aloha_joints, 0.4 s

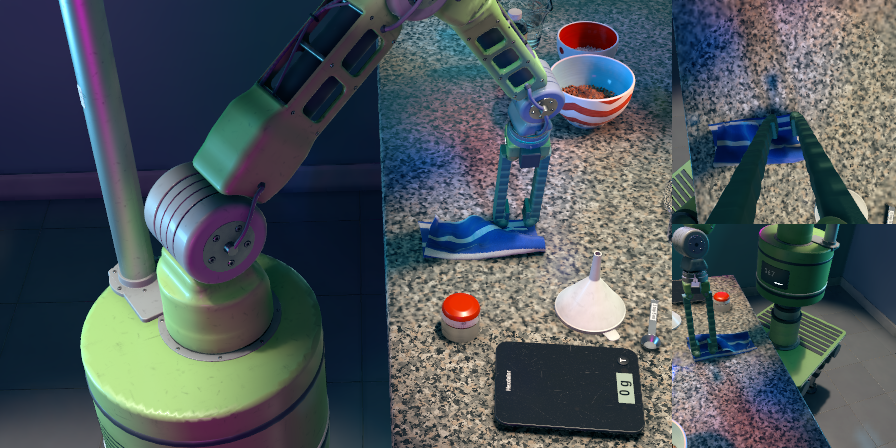R joints -2 46 99 24 29 -76, 693 85 946, 13 20 -97, 84 -54 0, 25. Torso joints 103. Camera -360 -1069 2232, 39 66 -64, 84 -54 -4
[-0.034, 0.808, 1.719, 0.420, 0.514, -1.327, 0.18, 0.103]

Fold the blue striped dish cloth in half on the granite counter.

[-0.033, 0.820, 1.731, 0.437, 0.489, -1.347, 0.18, 0.103]
